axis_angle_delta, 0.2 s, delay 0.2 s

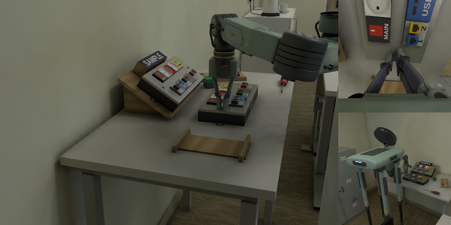R 556 9 61, 0 0 -100, -100 6 0, 8. Base. Camera 495 1166 464, 18 -92 -35, -98 -19 -1

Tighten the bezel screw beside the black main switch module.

position: 0.6 -0.3 0.0; rotation: -0.01 0.00 -1.00 55.7; gripper: 0.0
base: 0.0 0.0 0.0
